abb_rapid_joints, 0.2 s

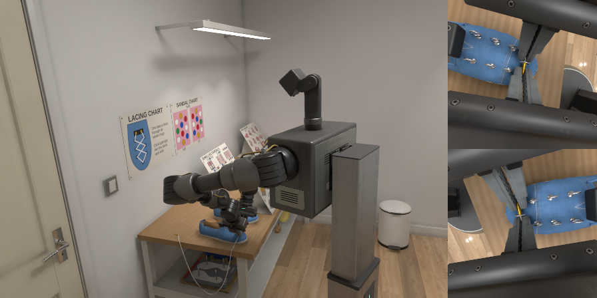R joints 77 12 -111 98 -50 -13 64, 439 -6 57, -1 31 -95, 96 28 8, 2. L joints 75 23 -119 112 -27 -32 -96, 428 32 58, 21 -47 -86, -96 -28 -9, 5. Torso joints 846. Base. Camera -528 1070 852, 68 -69 -25, -73 -68 -7
T_ROB_R: MoveAbsJ [77.1,12.1,-110.7,98.2,-50.1,-13.2,63.9], vmax, fine, tool0;
T_ROB_R: g_MoveTo 2.1;
T_ROB_L: MoveAbsJ [75.1,22.8,-118.7,112.1,-27.3,-32.2,-95.9], vmax, fine, tool0;
T_ROB_L: g_MoveTo 4.6;
Set_torso [845.9];
Set_base [0.0,0.0,0.0];

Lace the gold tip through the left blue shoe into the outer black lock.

T_ROB_R: g_MoveTo 0.2;
T_ROB_L: g_MoveTo 19.6;
